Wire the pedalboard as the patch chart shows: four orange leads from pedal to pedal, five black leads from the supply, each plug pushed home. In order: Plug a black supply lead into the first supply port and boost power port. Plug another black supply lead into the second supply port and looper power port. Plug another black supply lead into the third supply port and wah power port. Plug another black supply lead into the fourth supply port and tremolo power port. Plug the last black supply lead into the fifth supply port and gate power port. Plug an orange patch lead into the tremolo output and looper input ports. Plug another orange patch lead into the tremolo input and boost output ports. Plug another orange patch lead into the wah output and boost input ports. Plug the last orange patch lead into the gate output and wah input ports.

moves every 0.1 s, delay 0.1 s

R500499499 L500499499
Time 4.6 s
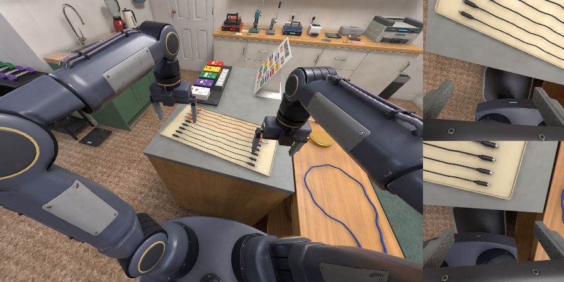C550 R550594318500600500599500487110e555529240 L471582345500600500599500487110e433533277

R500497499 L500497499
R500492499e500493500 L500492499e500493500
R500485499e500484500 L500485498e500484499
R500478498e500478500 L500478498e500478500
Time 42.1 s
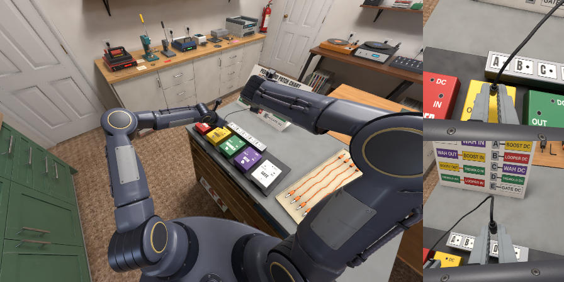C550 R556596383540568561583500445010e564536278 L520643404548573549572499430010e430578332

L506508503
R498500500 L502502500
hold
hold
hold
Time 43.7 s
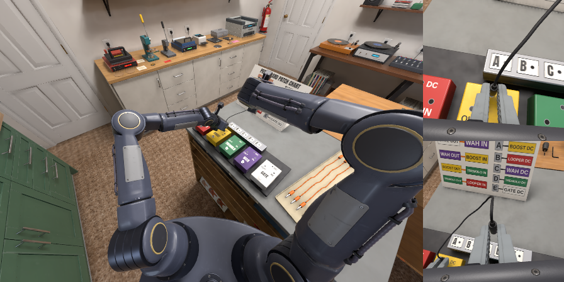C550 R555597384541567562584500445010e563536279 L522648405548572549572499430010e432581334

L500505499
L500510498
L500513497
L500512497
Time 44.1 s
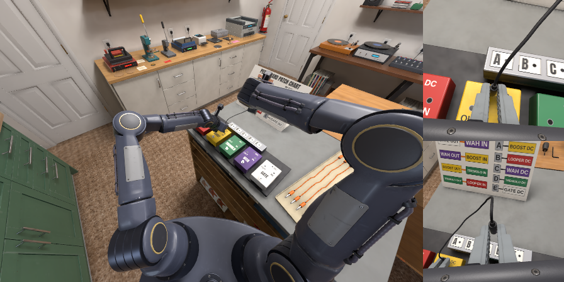C550 R555597384541567562584500445010e563536279 L522650405549572550572500430010e432582335

hold
L500502498
R500499498 L500499498
L500498498
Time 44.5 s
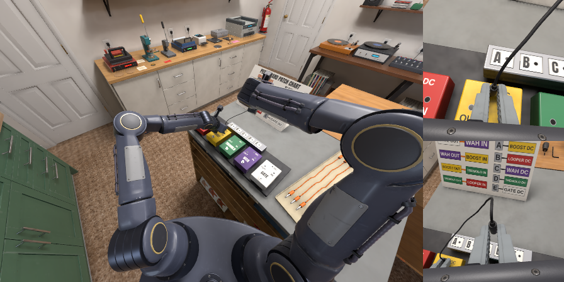C550 R555597384541567562584500445010e563536279 L522652405549572550572500430010e432582335

hold
hold
hold
L500498498500500500512
hold
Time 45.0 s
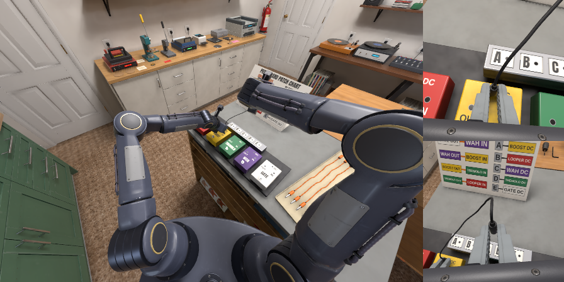C550 R555597384541567562584500445010e563536278 L522652405548572549572500430010e432582335

hold
hold
hold
L500500499
hold
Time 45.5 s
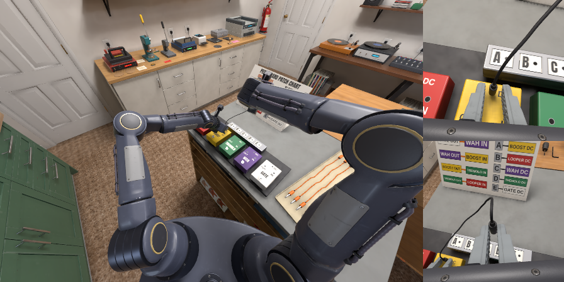C550 R555597384541567562584500445010e563536279 L522651405548572549572499430022e432582335

hold
R498504506500499500500 L496494495
R495509514500497500500 L492488491
R491517525499495500500 L487480487
R487523534499494501500 L485475483
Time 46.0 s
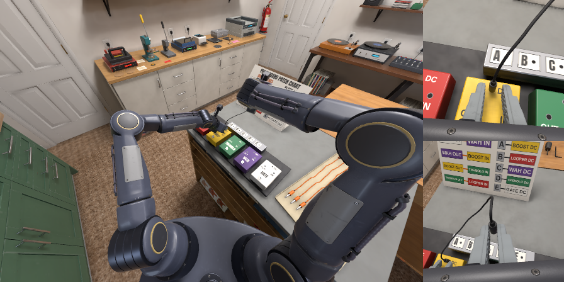C550 R554600388539567563585499447010e562538284 L520648403548572549572500430022e429578332

R486528541499493501500 L481466480
R484528544499492501500 L478462480e476480478
R484530543499492501500 L470464488500499500500e472486478
R483532539499493501500 L462471498e471494480
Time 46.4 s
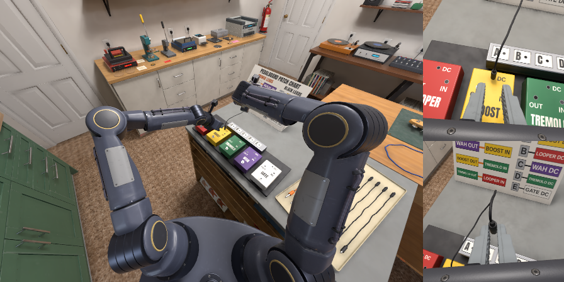C550 R548611405532570564590499456010e557548300 L511634395548572550572500430022e419569323

R481535525500494501500 L457483509500498500500e472503485
R479539510500496501500 L454492518501498499500
R481539496 L454497521501498499500
R484539489500499500500 L453497522501497500500
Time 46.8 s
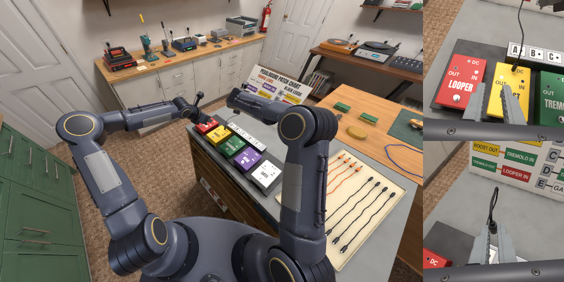C550 R540627414527570566592500462010e551557309 L493628400547572551574500433022e407572317

R490537490 L457497520501497500500
R495535494e491513510 L462498518501498500500e484518497
R499530497 L470499515501498500500
R501522498 L481499510
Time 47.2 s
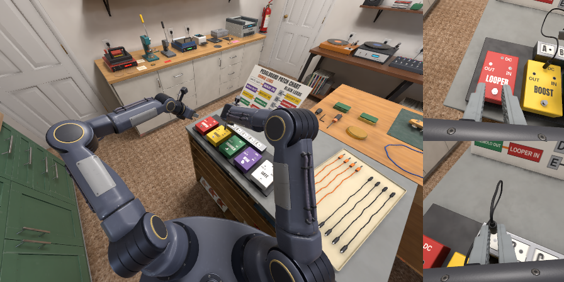C550 R536643412527570566593500463010e547561312 L475628409546571554576500435022e401578315

R501511498 L492498503
R501503498 L497499500
hold
L501499499
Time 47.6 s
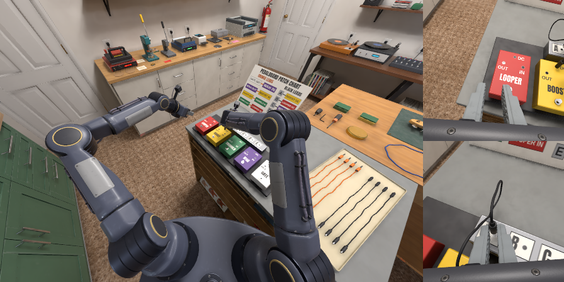C550 R536647411527570566593500463010e546562312 L471628411545571554577500436022e400579315

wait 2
L502499498
hold
L502498499
hold
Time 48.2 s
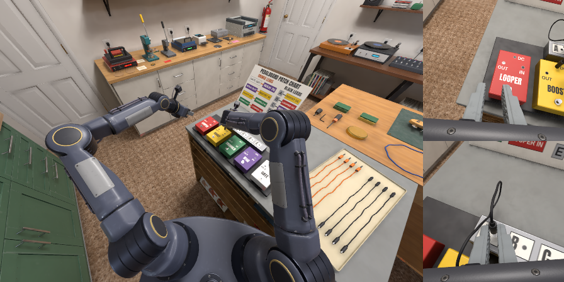C550 R536647411527570566593500463010e546562312 L472628411545571554577500436022e400578315

hold
hold
R501502498
R501504498
R501506498
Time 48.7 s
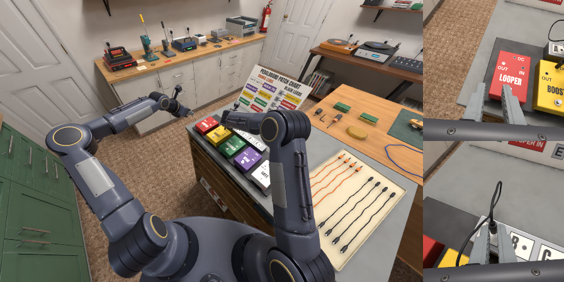C550 R536648411527570566593500463010e546562313 L472627411545571554577500436022e400578315

R501505498
R501505498
R500506499
R501510498
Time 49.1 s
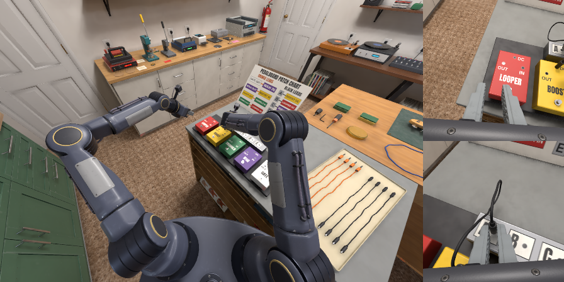C550 R536650411527570566593500463010e545563313 L472627411545571554577500436022e400578315

R501513498
R501512498 L501500499
R501509498
R501502498
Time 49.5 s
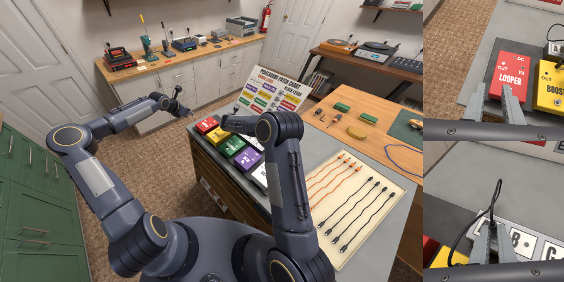C550 R536652412527569567593500463010e544564314 L472628411545571554577500436022e401578315

R501499498
R501498498
hold
hold
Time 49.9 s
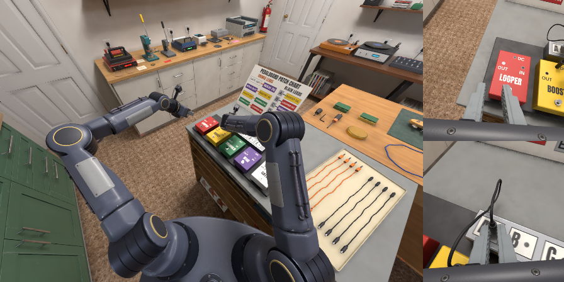C550 R536652411527570566593500463010e544564314 L472628411545571554577500436022e400578315

R501498498500500500512
hold
hold
hold
